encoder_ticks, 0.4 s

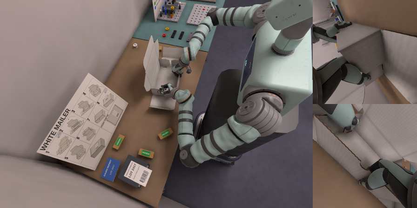R joints 56 43 -70 115 70 -99 108, 395 -86 22, -25 -2 -97, 96 10 -25, 0, tips 13 34 104, 18 43 105, 4 45 105. L joints 36 40 -63 116 1 -62 11, 474 72 56, 87 24 -43, -23 97 6, 0, tips 12 -36 104, 14 -45 105, 5 -38 53. Torso joints 306. Base. Camera 228 515 896, 25 -38 -89, -93 -34 -12
2681,2532,1248,3360,2849,921,3274,0,13,34,104,18,43,105,4,45,105,2453,2503,1326,3372,2063,1342,2169,0,12,-36,104,14,-45,105,5,-38,53,306,0,0,2048

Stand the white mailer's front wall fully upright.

2681,2533,1247,3365,2838,926,3263,0,15,53,94,16,28,98,4,38,101,2442,2492,1322,3358,2027,1346,2175,0,19,-73,79,22,-10,79,5,-38,53,305,0,0,2048
